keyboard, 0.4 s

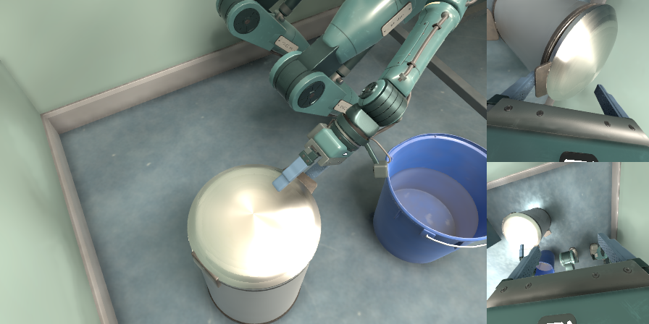R -183 284 555, 0 100 0, -46 0 89, 110. L 81 625 360, -67 67 -32, -49 -72 -49, 110. Camera 1020, -2 84 54, 100 2 0

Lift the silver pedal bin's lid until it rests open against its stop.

L> a5 r58 s3 k1 q1 l1
